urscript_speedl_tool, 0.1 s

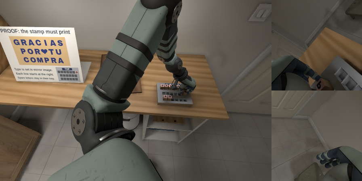R 472 378 -178, 0 100 0, 98 0 20, 81, tips 13 -10 103, 18 89 104, 3 90 105, -11 90 102. L 260 530 368, 2 100 -2, -100 2 6, 13, tips 13 -22 104, 12 -56 106, 6 -38 53, -8 -36 47. Base. Head 58 54. Camera 580, 0 81 58, 100 0 0

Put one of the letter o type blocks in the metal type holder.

speedl(in_tool([0.000, 0.000, 0.000, 0.00, 0.00, 0.00]), a=5) # right
rq_move(0) # right
set_thumb([0.000, 0.000, 0.000]) # right
set_index([0.000, 0.000, 0.000]) # right
set_middle([0.000, 0.000, 0.000]) # right
set_ring([0.000, 0.000, 0.000]) # right
speedl(in_tool([-0.001, 0.000, -0.016, 0.00, 0.00, 0.00]), a=5) # left
rq_move(214) # left
set_thumb([0.000, 0.000, 0.000]) # left
set_index([0.005, 0.001, -0.010]) # left
set_middle([0.000, 0.010, 0.026]) # left
set_ring([0.000, 0.010, 0.026]) # left
set_base([0.000, 0.000, 0.00])
set_head([0.00, 0.00])
